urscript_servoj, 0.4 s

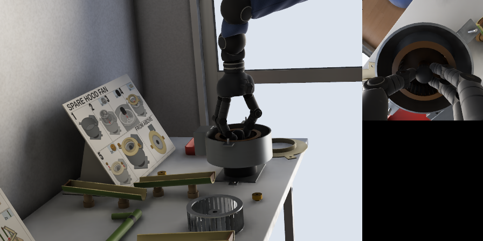R joints 123 43 -120 110 -76 20 104, 726 -281 924, 0 0 -100, 66 75 0, 23, tips 0 -23 176, 15 24 178, -15 22 177. Torso joints 541. Base. Camera 38 1237 1412, 48 -84 -26, -87 -48 -9
servoj([2.1463, 0.7558, -2.0984, 1.9163, -1.3289, 0.3431, 1.8080])
rq_move(216)
set_thumb([0.000, -0.023, 0.176])
set_index([0.015, 0.024, 0.178])
set_middle([-0.015, 0.022, 0.177])
set_torso([0.541])
set_base([0.000, 0.000, 0.0000])

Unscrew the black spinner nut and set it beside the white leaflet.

servoj([2.1827, 0.7408, -2.1506, 1.9127, -1.2931, 0.3658, 1.0408])
rq_move(241)
set_thumb([0.000, -0.005, 0.170])
set_index([0.015, 0.008, 0.173])
set_middle([-0.015, 0.009, 0.173])
set_torso([0.540])
set_base([0.000, 0.000, -0.0001])
